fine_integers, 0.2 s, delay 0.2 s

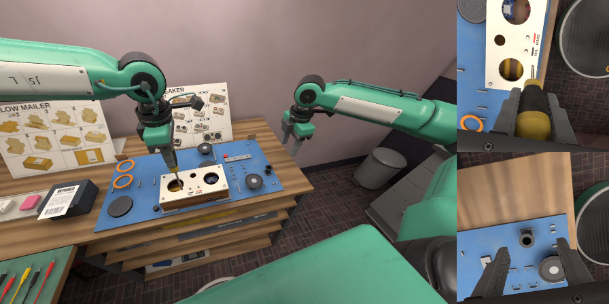R 476 -376 180, 0 0 -100, -100 8 0, 55. L 463 25 263, -1 0 -100, -99 12 1, 29. Base. Camera 133 -27 575, 68 -23 -70, -32 -95 0
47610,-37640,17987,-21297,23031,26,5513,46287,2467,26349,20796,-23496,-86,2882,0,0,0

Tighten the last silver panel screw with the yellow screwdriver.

47586,-37637,17936,-21295,23026,33,5513,46007,-2018,26430,29061,-11865,-36,46,0,3,2
